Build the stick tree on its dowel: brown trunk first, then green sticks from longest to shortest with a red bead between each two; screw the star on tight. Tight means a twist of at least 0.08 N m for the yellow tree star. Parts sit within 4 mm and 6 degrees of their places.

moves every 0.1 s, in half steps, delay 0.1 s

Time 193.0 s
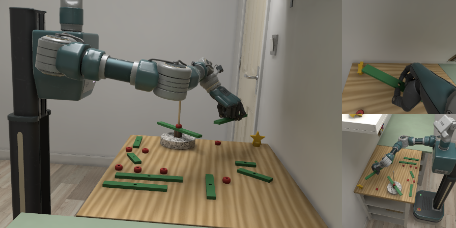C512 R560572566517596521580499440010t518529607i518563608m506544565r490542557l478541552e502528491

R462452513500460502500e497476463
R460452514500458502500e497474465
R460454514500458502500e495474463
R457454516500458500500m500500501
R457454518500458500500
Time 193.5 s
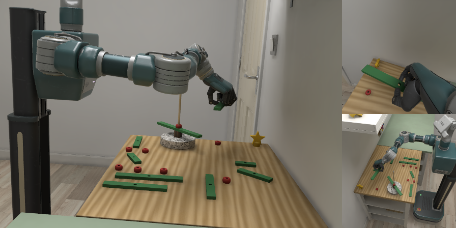C512 R549558570507596526597500476010t517528607i518563608m506544567r490542560l479540554e501522482

R455456518500458500500
R455458518500458502500
R453458517500458502500
R453458517502458500500
R453458517500458500500
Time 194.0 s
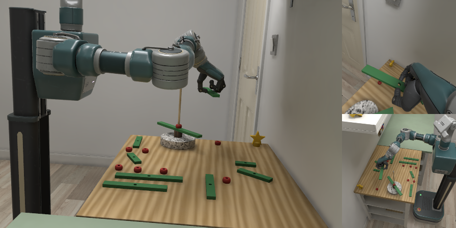C512 R538547574497596527599500512010t517528607i518563608m506544568r490542560l479540554e500518476

R453460519500458500500
R450460521500458502500
R450460521500458502500
R451458519500458502500
R457464516500464500500
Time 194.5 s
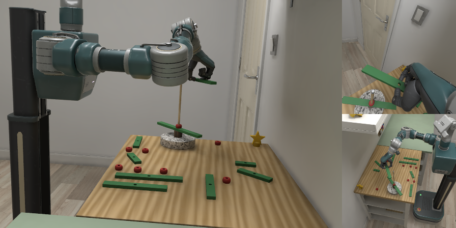C512 R526537578487596524588500547010t517528607i518563608m506544568r490542560l479540554e499515474

R468474514500474500500e500488500
R480486509500484500500t500501499
R489492506500490502500
R491494505
R495496503500498500500
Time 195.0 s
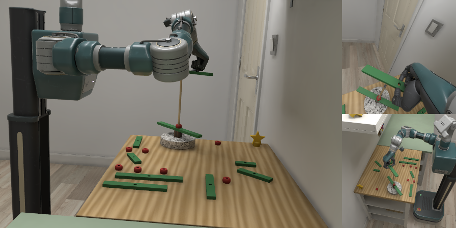C512 R519531580483596521576500565010t517528607i518563608m506544568r490542560l479540554e500513475

hold
R498500502
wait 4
R499500504
hold
hold
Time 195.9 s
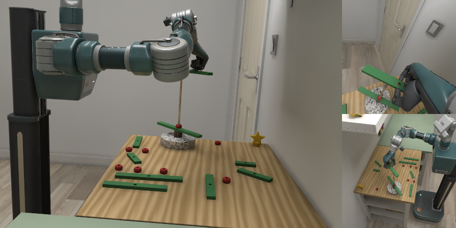C512 R518531580482596521576500565010t518528607i518563608m506544568r490542560l479540554e500513475

R497500504
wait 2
R482508512500498500500
R469514520
R462516525500498500500
R466514523
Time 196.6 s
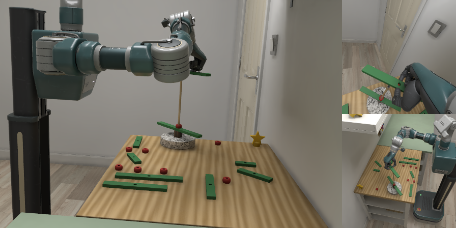C512 R516532582482596521575500566010t518528607i518563608m506544568r490542560l479540554e500513477

R478514515500498500500
R491514507
R498514502
R498514502
hold
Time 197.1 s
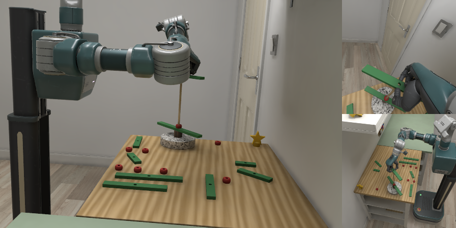C512 R511536585482596521574500567010t518528607i518563608m506544568r490542560l479540554e500515478

hold
hold
R500506502
R500510502500502500500
R500514502
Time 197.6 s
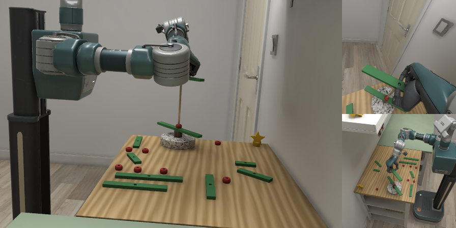C512 R512538585482596521574500567010t518528607i518563608m506544568r490542560l479540554e500516478

R498514502
hold
R498504502
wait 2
R498516502
R498536502
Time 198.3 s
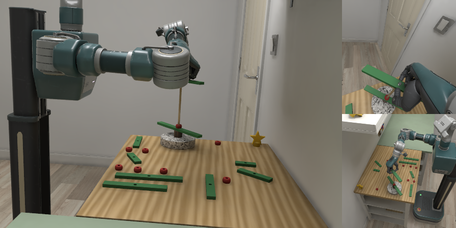C512 R512540585482596521575500566010t518528607i518563608m506544568r490542560l479540554e500518478

R498564502
R498580502e494542489
R498592502
R498594502
R498596502
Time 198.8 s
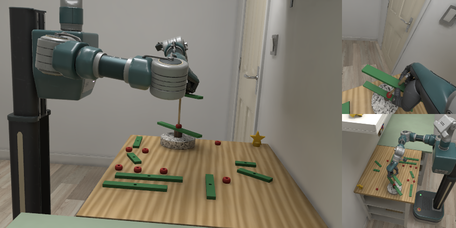C512 R512555585482596521575500566010t518528607i518563608m506544568r490542560l479540554e499526476

R498594502
R498584502
R498572502e490536499
R498552502
R498534502i500497499
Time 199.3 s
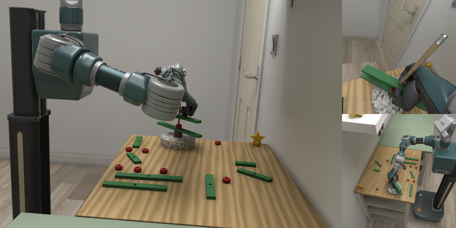C512 R512576585482596521575500566010t518528607i518563608m506544568r490542560l479540554e496539475

R498518502t500501500i500499500
R500510502t500499500i500501500
Rt500498500i500501500
Rt500497500i500502499
Rt500497500i500503499
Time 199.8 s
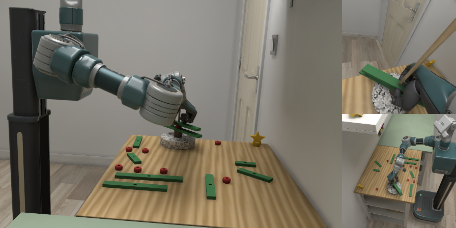C512 R512583585482596521575500566012t518527607i518565608m506544568r490542560l479540554e495542475

Rt499495500i499507500m500500501r500500501l500500501
Ri499507500m500500503r500500502l500499502
Rm500499505r500500503l500499504
Rl500499504
R505492493m500500503r500500502l500500502
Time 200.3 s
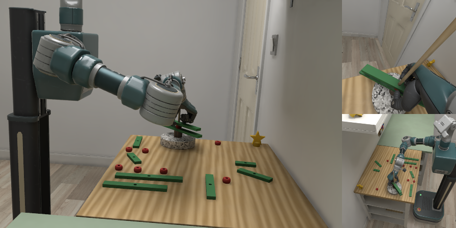C512 R512583585482596521575500566021t517522607i517572608m506544571r490542562l479539556e495542475

R517480480r500500502l500500502
R539466467
R558456460m500500501
R580452463r500499501
R595456475
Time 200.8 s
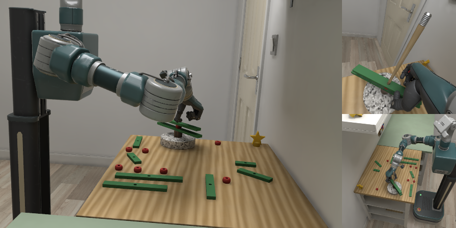C512 R517578580482596521575500566022t517521607i517573608m506544574r490542564l478539560e495538470

R597486500e514480526
R592524523r500499501
R577560543
R561580553
R547586555
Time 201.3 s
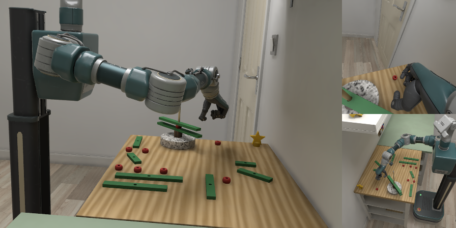C512 R542577580481596521575500566022t517521607i517573608m506544574r490540566l478539560e498535477

R539582552
R528568542
R517548533
R507528519
R501514508
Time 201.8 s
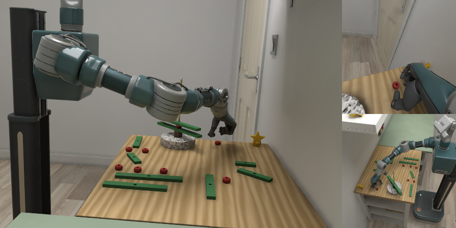C512 R552595591481596521575500566022t517521607i517573608m506544574r490540566l478539560e498544494

hold
R498500502
hold
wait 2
R499510504e501498508
R503522507498500500500
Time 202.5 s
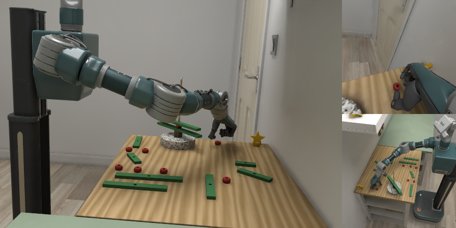C512 R552597592482596521575500566022t517521607i517573608m506544574r490540566l478539560e498545495

R503530507
R499528504
R498522500
R498514500t500503500i500497500
R498508500t501505500i501495500
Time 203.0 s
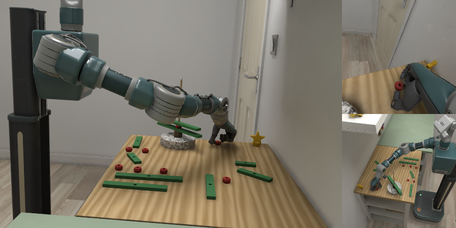C512 R553603593482596520575500566022t517521607i517573608m506544574r490540566l478539560e497546498

R498506500
Ri500495500
Ri500495500
Rt500502500i501495500
Rt500503500i501495500
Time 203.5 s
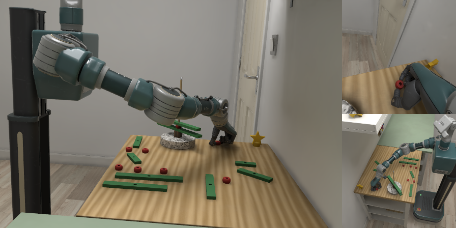C512 R553604593482596520575500566014t518526607i517566608m506544574r490540566l478539560e497547498

R498500502t500504500i501495500
Rt500504500i500495500
Rt500500499i500499499
R498490502t500502498i500497498m500500497r500500498l501500498
R498472502r500500497
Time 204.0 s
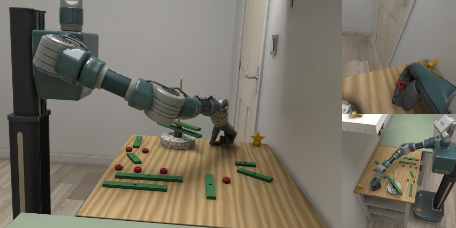C512 R553604593482596520575500566009t518528607i518561608m506544574r490540566l478539560e497547498

R496446499t500503499m500500497l501500497
R490426499t500501500m500500497r500500497
R482408495m500500497l500500498e512458473
R475398494r500501498l500501498e514448472
R469394489e512446469
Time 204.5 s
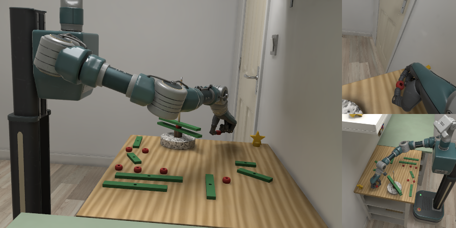C512 R551590593482596520575500566008t518529606i518562608m506544569r490540562l479539556e499541494

R463394489e509450469
R457396488t500502499m500500499r499501499e506452471
R450400485i501496499l500500499e503454466
R444404484m500500498r500501498e501452466
R440406481t500502499i501495498m500501498r500501498l500501498e499450465
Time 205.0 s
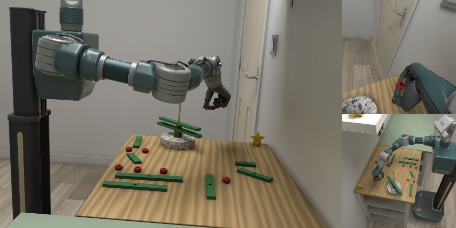C512 R542564589483596520575500566008t518530606i518562608m506544568r490541561l479540555e501528486

R438408481m500501498r500501498
R436410481500500502500
R436414481m500500499r500500499l500500499
R438420481
R448434484500500500500
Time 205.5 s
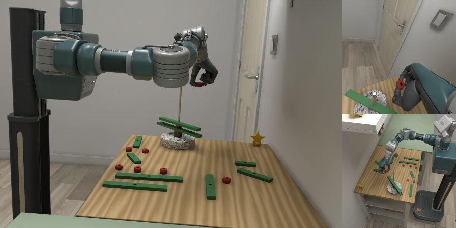C512 R527542584482596521575500566008t518530607i518562608m506545565r490542558l478541553e500516478

R461454490
R477474495
R488488500t500501499i501496498
Rt499500499i500497498m500500501r500500501l501500501
R497498504m500500502r500500502l501499502
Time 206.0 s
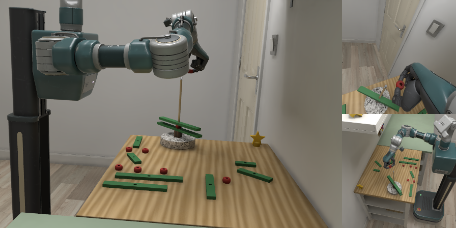C512 R519531580482596521576500565008t518530607i518562608m506544565r490542558l478541552e499510475

hold
Rt500501499
hold
R495500503
R482506512
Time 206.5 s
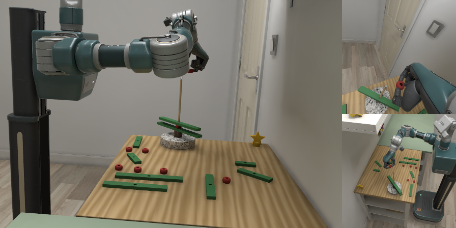C512 R519531581482596521575500566009t517529606i518562608m506544567r490542560l479540554e499510475

R469514522
R461518529
R464516525
R475514517
R489514506e500500500
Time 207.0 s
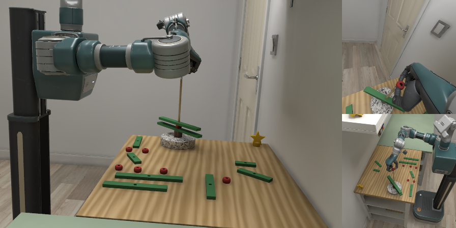C512 R511534585482596521575500566009t517529606i518562608m506544567r490542560l479540554e500511478

R498514502
R500514502
hold
hold
hold
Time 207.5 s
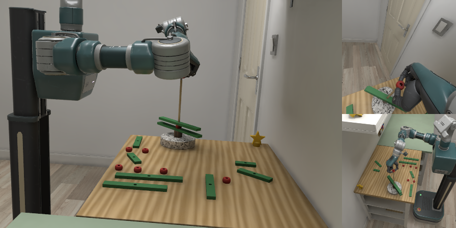C512 R511537586482596521575500566009t517529606i518562608m506544567r490542560l479540554e500512478

R498506502
R496512501
R498516502
R498512502
R498508502
hold
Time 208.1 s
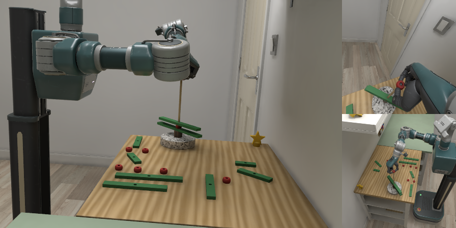C512 R511539586482596521575500566009t517529606i518561607m506544567r490542560l479540554e500513478

hold
R498516502
R498536502
R498560502
R498574502
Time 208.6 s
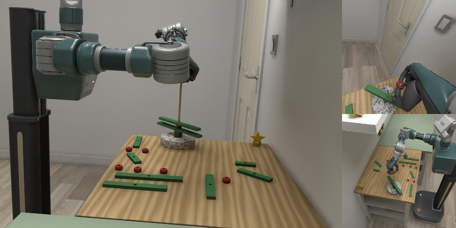C512 R511543586482596521575500566008t517529606i518562607m506544567r490542560l479540554e500516477

R498586502
R498590502
R498592502e493548495
R498590502
R498580502
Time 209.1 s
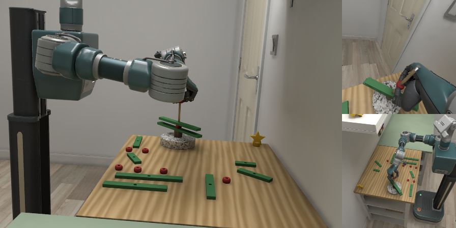C512 R511564586482596521575500566008t517529606i518562607m506544567r490542560l479540554e499528476

R498568502
R498548502
R498532502i500498500m500500501
R498518502i500499500
R498510502t500499500i500501500m500500499
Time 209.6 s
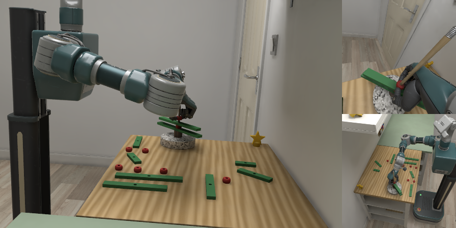C512 R511579586482596521576500566008t517529606i518562608m506544567r490542560l479540554e497537475

Rt500498500m500500499
Rt500497500i500502499
Rt500497501i500502500
Rt499494501i499507500m500500501r500500501l500500501
Rt499494500i499508500m500499504r500500502l500500502
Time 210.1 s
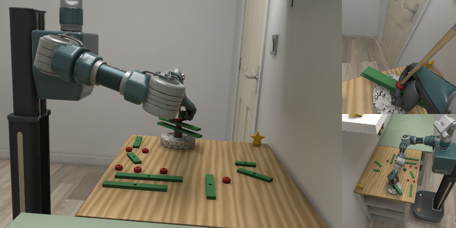C512 R511580586482596521576500566012t517526606i518564607m506544567r490542560l479540554e497538475

Rt499496500m500499505
Rm500500505r500500502l500500502
R505492493m500500504r500500502
R517480478i500501500l500500502
R523472451500494500500r500500502
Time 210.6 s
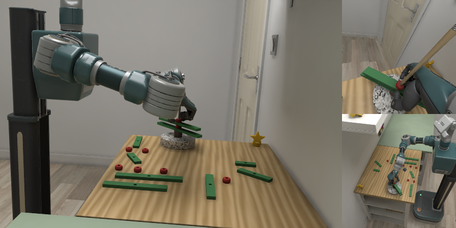C512 R511580586482596521576500566022t516521607i517572607m506544572r490542562l478540557e497537475

R517472422498486500500e478470426
R498484401498474500500l500500501e463474404
R479496392500464500500r500499501e450478396
R463508390500458502500l500499501e440492398
R459508391500458502500e435494406
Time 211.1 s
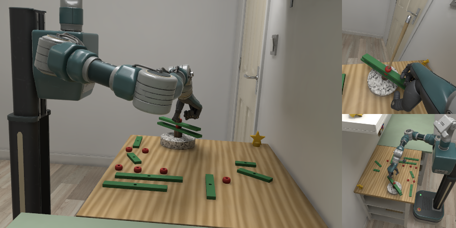C512 R513575565480596517564500577022t516521607i517573607m506543574r490541565l478540559e490531456

R459510391500458502500r500499501l501499501
R461512391500458502500
R459516391500460502500
R459520391500464502500
R459526391500466502500
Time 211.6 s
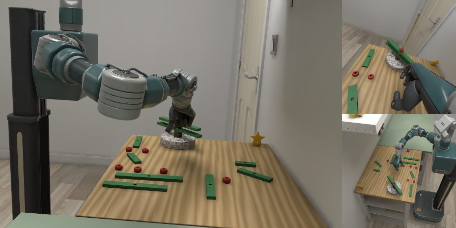C512 R504578537475596509534499594022t516521607i517573607m506543574r490540566l479539560e472531435

R461532393500470502500
R463540396498474502500
R462546398498478502500e431492462
R464550402498484502500
R466552410500488502500
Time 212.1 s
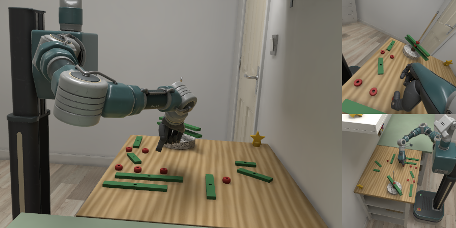C512 R495587509473596503510500599022t516521607i517573607m506543574r490540566l479539560e454531423

R474546430
R483534453
R491518477498498500500
R495508491
hold
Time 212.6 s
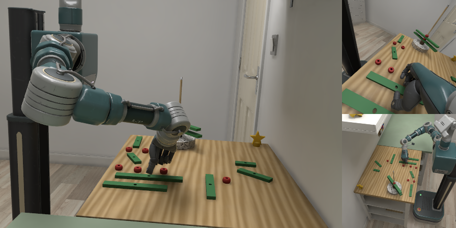C512 R489597493473596502505500600022t516521607i517573607m506543574r490540566l479539560e443530419

hold
R498500502
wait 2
R499510506
R498520512
R498528512
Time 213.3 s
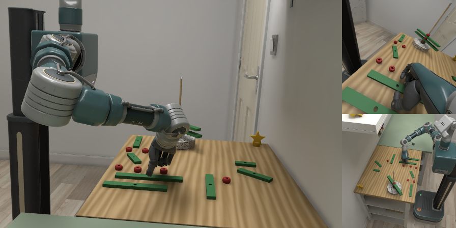C512 R489598493473596501504500600022t516521607i517573607m506543574r490540566l479539560e443531419

R499528506
R500524502500500500500
R500516502t501503499i500497500
R500508502t501505499i500495500
R498504502t501505500
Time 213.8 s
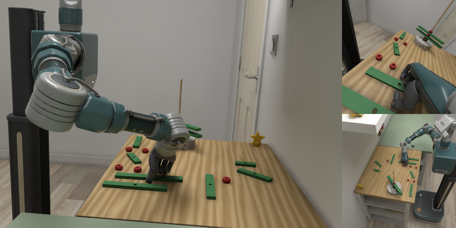C512 R489604494472596501504500600021t516521607i517572607m506543574r490540566l479539560e445533420

Ri500495500
Ri501495500
Rt500502500
Rt500502500i500495500
Rt500504500i500495500
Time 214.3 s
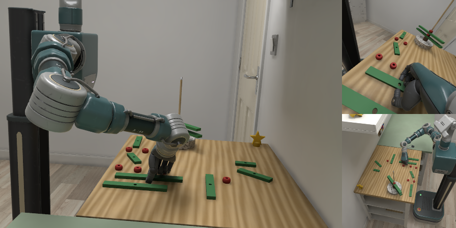C512 R489604494473596501504500600012t517527606i518564608m506543574r490540566l479539560e445534420

Rt499500500i500499500
Rt500502499i500498499m500500499r500500498l500500498
Rt500505498i501496497m500500497r500500497
Rl501500497
R499488504i501495498m500500497r500500497
R499470504t500503499m500500497r500500497l501501497
R504446515500504500500t500501500i500496499m500500497r500500497
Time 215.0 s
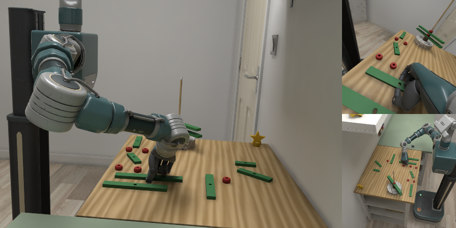C512 R489604494472596501504500600010t517529606i518564608m507543571r490540563l479539557e444533420

R508428529500510500500t500501499m500500497r500501498
R515420549500518500500l499501499e514480502
R521418566500524500500i501496498r499501499e525480506
R525420576500526500500e537484511
R525420580500528500500e540488514
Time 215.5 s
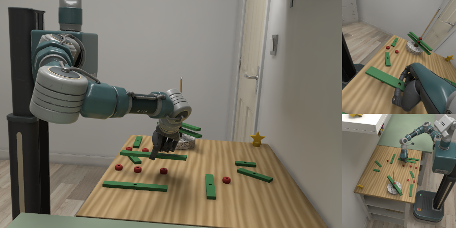C512 R492587503473596504515500599010t518529606i518564608m507544567r490541560l478540554e447529420

R525420580500530500500e546486519
R525422580500530500500e551478522
R527420581500530498500e555478526
R525420580500530498500e558472531
R525420580500530500500
